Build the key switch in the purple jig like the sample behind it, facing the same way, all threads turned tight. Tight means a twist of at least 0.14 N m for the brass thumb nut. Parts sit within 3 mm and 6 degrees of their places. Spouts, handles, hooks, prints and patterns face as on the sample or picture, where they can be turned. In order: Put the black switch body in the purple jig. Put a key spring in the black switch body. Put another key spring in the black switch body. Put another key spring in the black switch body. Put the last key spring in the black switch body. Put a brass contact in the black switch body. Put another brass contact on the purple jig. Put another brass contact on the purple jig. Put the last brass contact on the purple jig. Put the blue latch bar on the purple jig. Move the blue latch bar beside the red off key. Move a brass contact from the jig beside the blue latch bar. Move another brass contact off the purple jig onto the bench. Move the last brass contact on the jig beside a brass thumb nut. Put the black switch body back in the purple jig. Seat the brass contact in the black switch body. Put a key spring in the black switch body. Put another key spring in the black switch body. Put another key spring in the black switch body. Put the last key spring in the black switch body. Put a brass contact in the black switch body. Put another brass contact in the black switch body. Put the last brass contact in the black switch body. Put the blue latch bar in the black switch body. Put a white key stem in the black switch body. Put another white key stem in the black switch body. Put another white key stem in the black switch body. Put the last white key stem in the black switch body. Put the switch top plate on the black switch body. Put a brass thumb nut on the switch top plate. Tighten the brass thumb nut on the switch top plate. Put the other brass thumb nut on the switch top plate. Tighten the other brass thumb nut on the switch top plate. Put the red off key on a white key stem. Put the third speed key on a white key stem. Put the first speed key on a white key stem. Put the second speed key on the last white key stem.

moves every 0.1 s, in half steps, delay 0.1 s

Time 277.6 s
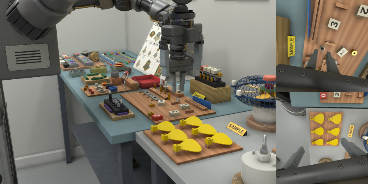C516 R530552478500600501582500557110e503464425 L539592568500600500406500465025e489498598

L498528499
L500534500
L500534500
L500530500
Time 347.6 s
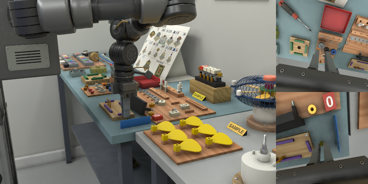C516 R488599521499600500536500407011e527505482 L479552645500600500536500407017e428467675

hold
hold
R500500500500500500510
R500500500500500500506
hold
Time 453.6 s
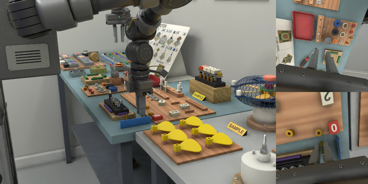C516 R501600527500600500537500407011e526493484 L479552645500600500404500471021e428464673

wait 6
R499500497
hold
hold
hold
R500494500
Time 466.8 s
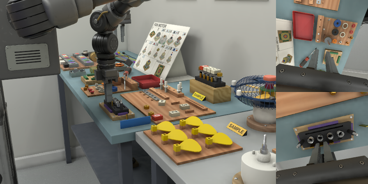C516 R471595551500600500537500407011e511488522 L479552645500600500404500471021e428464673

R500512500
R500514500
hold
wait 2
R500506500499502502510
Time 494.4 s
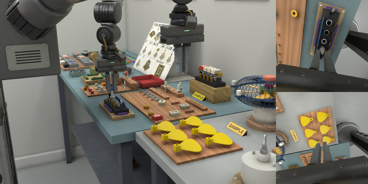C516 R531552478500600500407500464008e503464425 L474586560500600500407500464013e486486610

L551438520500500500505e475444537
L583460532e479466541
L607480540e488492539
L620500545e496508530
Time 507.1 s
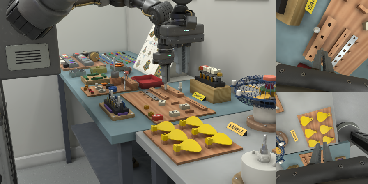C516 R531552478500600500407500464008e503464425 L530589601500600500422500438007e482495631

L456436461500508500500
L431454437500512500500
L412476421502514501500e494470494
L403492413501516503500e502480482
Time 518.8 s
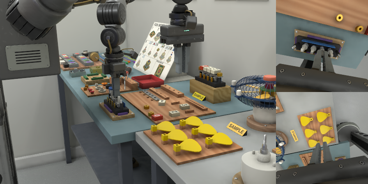C516 R530552478500600500407500464008e503464425 L479589547500600500536500407007e488492601

L500512500
hold
hold
hold
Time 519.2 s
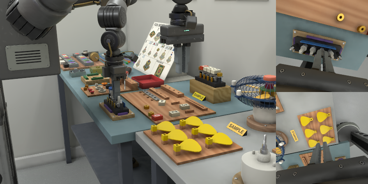C516 R530552478500600500407500464008e503464425 L479591547500600500536500407007e489495600

L500500500500500500510
L500500500500500500506
hold
hold
hold
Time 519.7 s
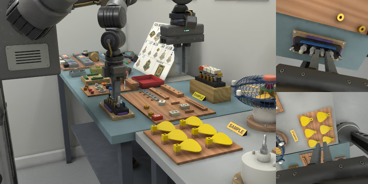C516 R530552478500600500407500464008e503464425 L479591547500600500536500407017e489495600

hold
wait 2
L499494502
L499484502
L500460500
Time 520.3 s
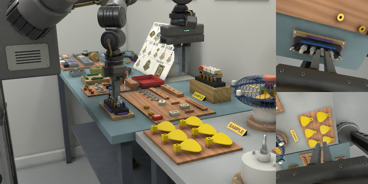C516 R530552478500600500407500464008e503464425 L479590547500600500536500407013e489494600

L502438504500504500500
L515428521500522500500
L531436542500542500515
L553460567500570500500e478456571
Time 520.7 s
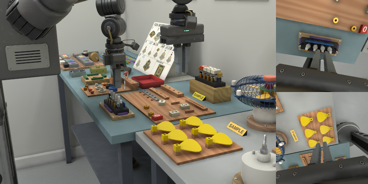C516 R530552478500600500407500464008e503464425 L481578549500600500527500404013e487486604

L568488588500590500500e478474578
L578510599500602500500
L580522603500608500500
L580528603500608500500
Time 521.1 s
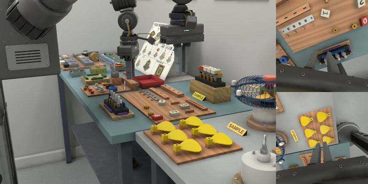C516 R530552478500600500407500464008e503464425 L495576567500600500466500406028e483480619

L577530601501604498500
L566534587501592498500
L555540571501578498500
L536550545501552498500e504522505
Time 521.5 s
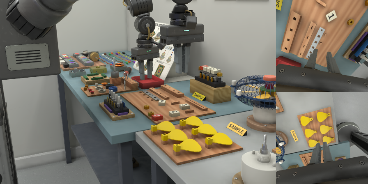C516 R530552478500600500407500464008e503464425 L509583586500600500415500448028e480483630

L519556523500528500500
L506548509
L502534501
L498518499
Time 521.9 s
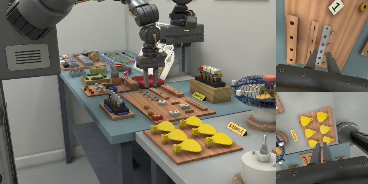C516 R531552478500600500407500464008e503464425 L513593590500600500407500464028e481489631

hold
hold
L500498500
hold
L500504500
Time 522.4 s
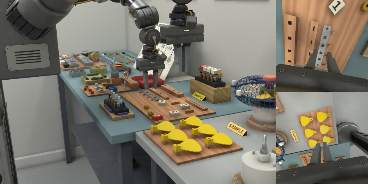C516 R530552478500600500407500464008e503464425 L513595590500600500407500464028e481490630

L500514500
L500526500
L500536500
L500534500
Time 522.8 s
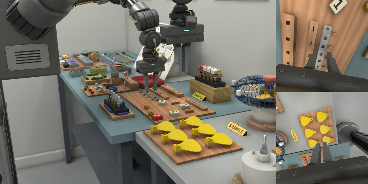C516 R530552478500600500407500464008e503464425 L513598590500600500407500464028e482492630

L500522500
L500510500
hold
hold
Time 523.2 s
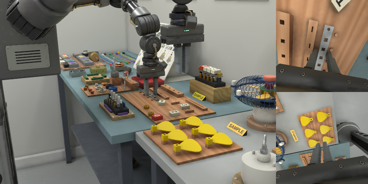C516 R530552478500600500407500464008e503464425 L513602590500600500407500464028e483496630

L500500500501500498472
hold
hold
hold
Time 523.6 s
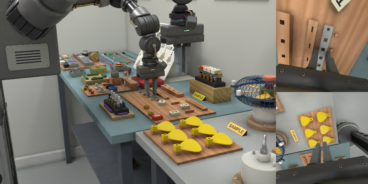C516 R530552478500600500407500464008e503464425 L513602590500600500407501464022e483496630

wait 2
L498494499
L498484499
L500460500
L498436499
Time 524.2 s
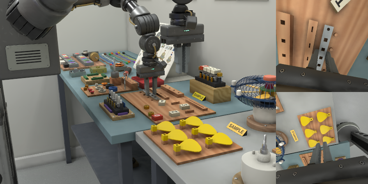C516 R531552478500600500407500464008e503464425 L513601590501600500407501464021e483495630

L492418490
L480416479
L460434454
L439456430
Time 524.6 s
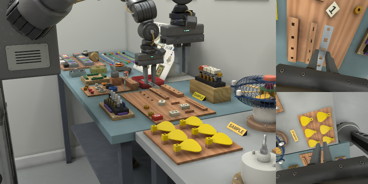C516 R530552478500600500407500464008e503464425 L512587588501600500407501464021e480485631

L422478413e510478452
L416490404e516486439
L413500400e520494425
L414504403499500502500
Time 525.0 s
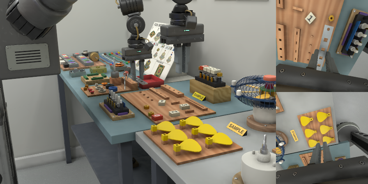C516 R530552478500600500407500464008e503464425 L497580572501600501407501464021e481479622

L422510413
L430516422
L452518445
L472516469
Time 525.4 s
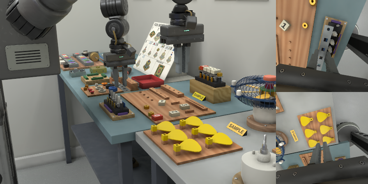C516 R530552478500600500407500464008e503464426 L482582554500600500407501464021e485481606

L487510487
hold
hold
hold
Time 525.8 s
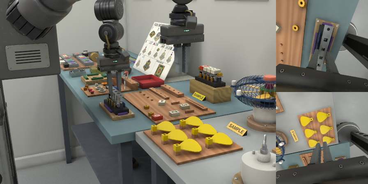C516 R530552478500600500407500464008e503464425 L478585550500600500407500464021e486483601

hold
L500504500
L502510501
L502514501
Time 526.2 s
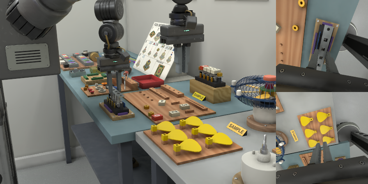C516 R530552478500600500407500464008e503464425 L478585550500600500407500464021e486483601

L500518500
L498520499
L498520499
L500516500
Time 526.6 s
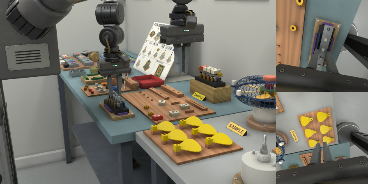C516 R530552478500600500407500464008e503464425 L478589550500600500407500464021e487486601

L502512501
hold
L500502500
hold
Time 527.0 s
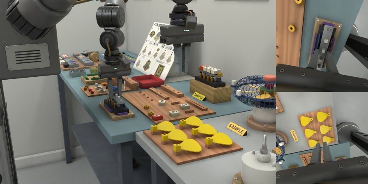C516 R530552478500600500407500464008e503464425 L478591550500600500407500464021e488489600

hold
L499500502500500500510
L499500502500500500506
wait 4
L498494499
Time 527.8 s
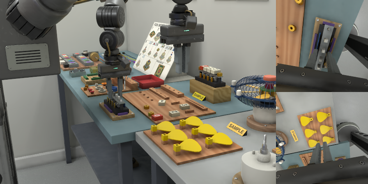C516 R530552478500600500407500464008e503464425 L478591550500600500407500464027e488489601

L500486500
L501464498500498500500
L505444499500496500500e486450508
L523436500500482500500e483444513
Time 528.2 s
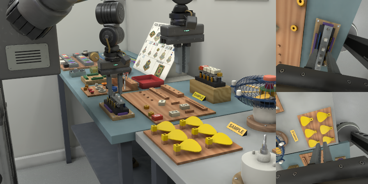C516 R531552478500600500407500464008e503464425 L478586550500600500407500463027e487486601

L547444500500464500503
L577474500500440500500
L599504499500424500500
L603530500500420500500
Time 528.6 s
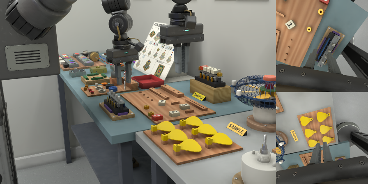C516 R530552478500600500407500464008e503464425 L489578550500600500422500437030e484478604

L594544499500428500500
L566554500498450499500
L538556500499470497500
L514548499499486497500
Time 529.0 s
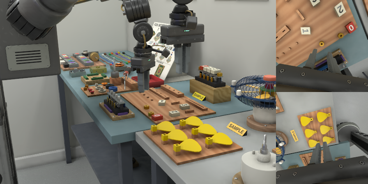C516 R531552478500600500407500464008e503464425 L506586550499600500456499410030e487488602

L505534499
hold
L500506500
hold
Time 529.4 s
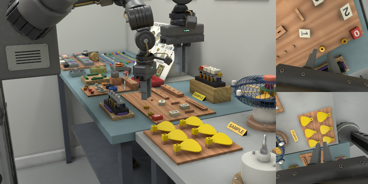C516 R531552478500600500407500464008e503464425 L507592549500600500459500409030e489494601

hold
hold
L500506500
L500516500
L500526500
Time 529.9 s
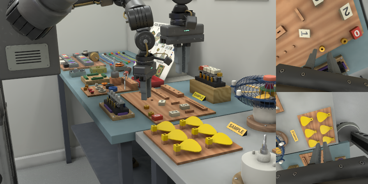C516 R530552478500600500407500464008e503464425 L507593549501600500459500409030e489494601

L500532500
L500532500
L498530499
L500520500
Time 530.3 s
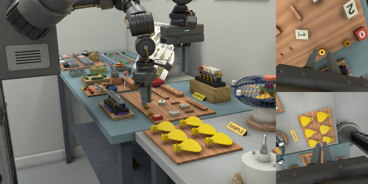C516 R530552478500600500407500464008e503464425 L507599549500600500459500409030e489499600

L500510500
L500504500
hold
L500500500500500500470
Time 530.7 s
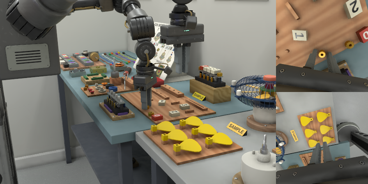C516 R530552478500600500407500464008e503464425 L507601549500600500459500409030e489501600

hold
hold
hold
hold
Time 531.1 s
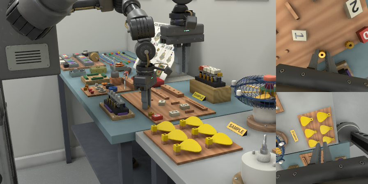C516 R530552478500600500407500464008e503464425 L507602549500600500459500409019e489501600

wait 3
L500494500
L500484500
L500462500e496464502
L497440501
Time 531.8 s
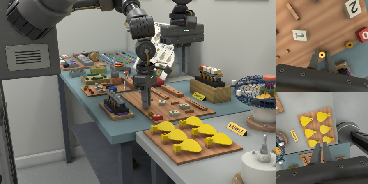C516 R530552478500600500407500464008e503464425 L507600549500600500459500409019e489500600

L493422503502492501500
L490420505502478501500
L478434510499452502500
L465456516499428502500
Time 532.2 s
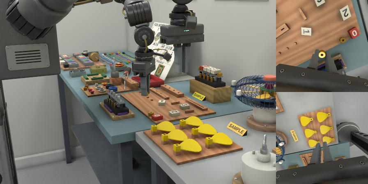C516 R530552478500600500407500464008e503464425 L506586550501600500465500406019e488490602

L456476522500408500500
L452486525502394501500e493486526
L449494525500388500500e492484525
L448498524499388502500e493492531
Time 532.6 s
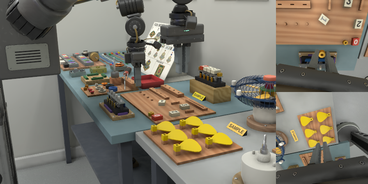C516 R531552478500600500407500464008e503464425 L498580554501600500523500403019e487487609

L446500523499388502500e496504530
L450500524501388503500e493488519
L448500524502386501500e494488517
L448500524500386500500e495498520
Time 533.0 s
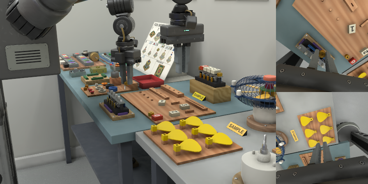C516 R530552478500600500407500464008e503464425 L488580558500600500585500447019e485485614

L448502524500386500500e497506524
L450508524499390502500e497510520
L454516521499400502500e499514513
L461522518500414500500
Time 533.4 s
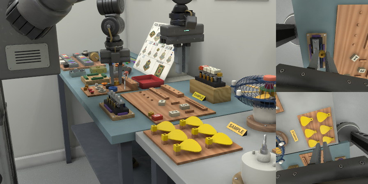C516 R530552478500600500407500464008e503464425 L478580563500600500598500522019e484486618

L474522512502442501500
L484516507502466501500
L493510503
hold
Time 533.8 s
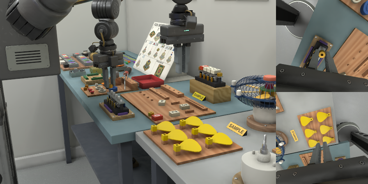C516 R530552478500600500407500464008e503465425 L472584566500600500579500561019e485489619

hold
hold
L500504500
L500508500
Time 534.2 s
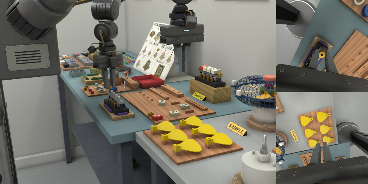C516 R530552478500600500407500464008e503465425 L472585566500600500578500563019e485490619

L500512500
L500512500
L499512502
L499508502
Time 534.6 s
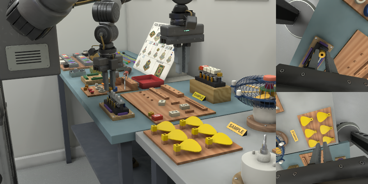C516 R530552478500600500407500464008e503465425 L472587566500600500578500563019e486492619

hold
L500502500
hold
hold
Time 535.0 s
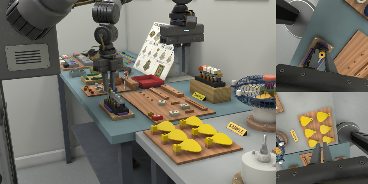C516 R530552478500600500407500464008e503465425 L472588566500600500578500563019e486493619

hold
L500502500500548500500
L500502500500598500500
L500502500500626500500
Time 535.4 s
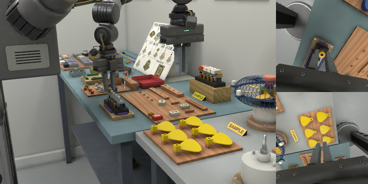C516 R530552478500600500407500464008e503465425 L472588566500600500589500546019e486493619

L500502500500630500500e501500498
L500502500499632502500
L500502500499630502500
L500502500500628500500e499498497
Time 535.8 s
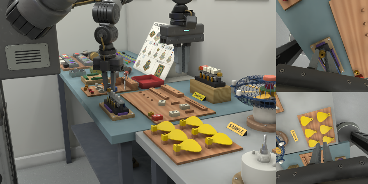C516 R530552478500600500407500464008e503464425 L472588566500600500591500459019e486493619

L498502499500630500500
L498502499500630500500
L500502500500630500500
L500502500500630500500e500498496
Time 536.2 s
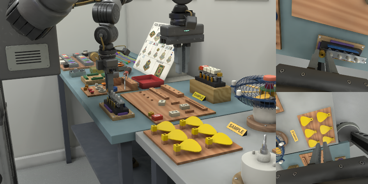C516 R530552478500600500407500464008e503465425 L472588566500600500525500403019e486493619

L499502502500630500500
L499502502500630500500
L499502502502630501500
L499502502502630501500e501500498
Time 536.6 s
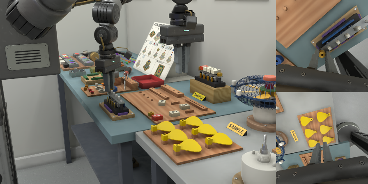C516 R530552478500600500407500464008e503464425 L472588566500600500440500420019e486493619

L499502502500628500500
L499502502500630500500
L499502502500632500500e500498500
L499502502500630500500
